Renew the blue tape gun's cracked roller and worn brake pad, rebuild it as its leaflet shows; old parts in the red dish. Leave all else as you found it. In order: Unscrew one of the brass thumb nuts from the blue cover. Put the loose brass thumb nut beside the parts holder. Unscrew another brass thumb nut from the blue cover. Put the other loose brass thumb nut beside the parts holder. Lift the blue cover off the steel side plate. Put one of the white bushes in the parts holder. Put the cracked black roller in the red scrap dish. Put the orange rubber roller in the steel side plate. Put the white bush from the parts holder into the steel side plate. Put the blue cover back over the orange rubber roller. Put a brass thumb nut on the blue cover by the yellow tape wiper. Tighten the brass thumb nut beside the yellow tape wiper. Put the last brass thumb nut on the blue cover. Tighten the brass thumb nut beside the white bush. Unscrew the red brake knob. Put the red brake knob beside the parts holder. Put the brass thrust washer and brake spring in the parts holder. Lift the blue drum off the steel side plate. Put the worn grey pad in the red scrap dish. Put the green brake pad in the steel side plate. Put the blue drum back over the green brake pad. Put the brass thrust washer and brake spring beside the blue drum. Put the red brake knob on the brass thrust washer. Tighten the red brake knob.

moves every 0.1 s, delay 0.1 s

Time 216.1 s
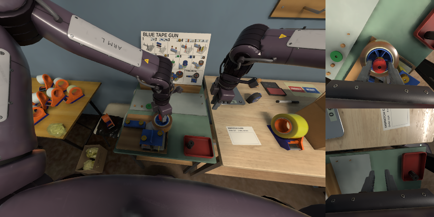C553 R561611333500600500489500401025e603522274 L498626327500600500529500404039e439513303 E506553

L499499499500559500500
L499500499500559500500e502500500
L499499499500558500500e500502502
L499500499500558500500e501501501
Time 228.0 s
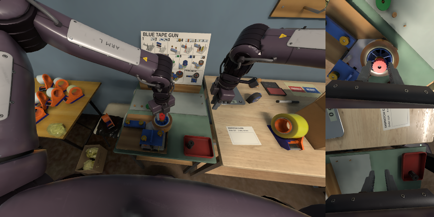C553 R561610333500600500489500401025e603522274 L498625327500600500592500540039e437516305 E506553

L499499499500558500500e507493496
L499499499500558500500e502500500
L499500499500558499500e501501501
L499500500500558499500e500501501
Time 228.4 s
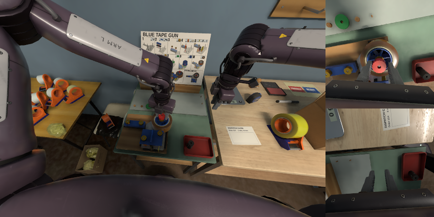C553 R561610333500600500489500401025e603522274 L498625327499600500588500453039e439513303 E506553

L499499499500559500500e501501501
L499499499500559500500e501501501
L499499499500558500500e501501501
L499499499500558500500e502500500
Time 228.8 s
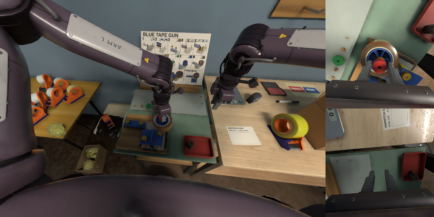C553 R561610333500600500489500401025e603522274 L498625327500600500518500402039e439512303 E506553

L499500499500558500500e501501501
L499500499500559499500e500502502
L499499499500559499500e501500500
L499499499500558500500
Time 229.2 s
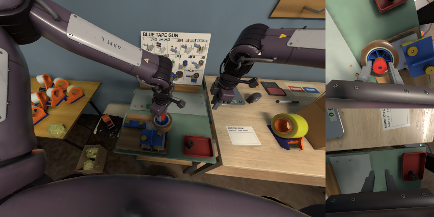C553 R561610333500600500489500401025e603522274 L498625327500600500434500425039e439512303 E506553

L499500498500554500484
L499499499501534500500
L499499499
L499500499500501500500
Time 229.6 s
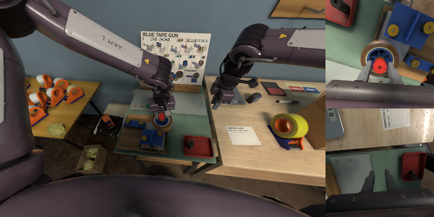C553 R561610333500600500489500401025e603522274 L498625327500600500401500488039e442509300 E506553

hold
hold
hold
hold
L500500499500475500500
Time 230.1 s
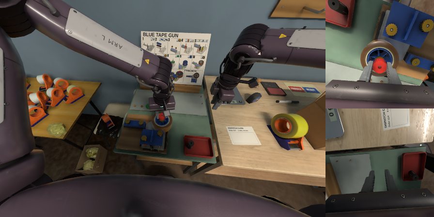C553 R561610333500600500489500401025e603522274 L498625327500600500401500489032e442509300 E506553

L500500499500450500500
L500500499500442499500
L500500499500441499500
L500500499500441500500
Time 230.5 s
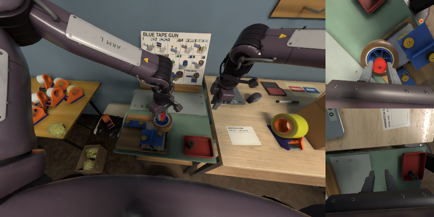C553 R561610333500600500489500401025e603522274 L498625327500600500431500427032e439513303 E506553

L500500499500441499500
L500500499500442499500e493514508
L500500499500442500500
L500500499500441500500
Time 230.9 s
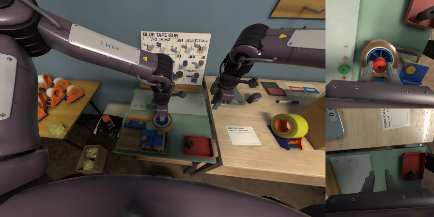C553 R561611333500600500489500401025e603522274 L498625327500600500513500401032e435519307 E506553

L500500499500441499500
L500500499500441499500e495514506
L500500499500442500500
L500500498500442500500
